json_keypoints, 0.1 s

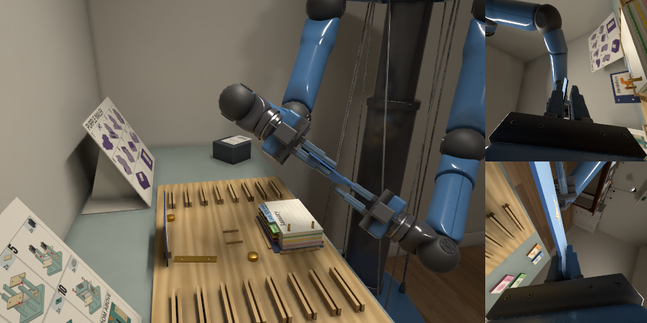R 582 -38 256, 0 89 -46, -52 39 76, 7. L 471 -24 172, -11 -91 40, 52 -39 -76, 16. Base. Camera 1171 103 489, -82 -45 -36, -49 87 1
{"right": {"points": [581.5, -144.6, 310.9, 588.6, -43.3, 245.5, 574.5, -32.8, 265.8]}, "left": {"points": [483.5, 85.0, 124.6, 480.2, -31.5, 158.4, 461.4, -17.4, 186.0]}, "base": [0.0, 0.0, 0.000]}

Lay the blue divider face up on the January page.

{"right": {"points": [581.3, -145.0, 310.0, 587.1, -42.3, 247.4, 576.6, -34.4, 262.6]}, "left": {"points": [481.1, 68.1, 132.2, 478.0, -48.4, 166.0, 459.2, -34.2, 193.6]}, "base": [-0.1, 0.0, 0.000]}
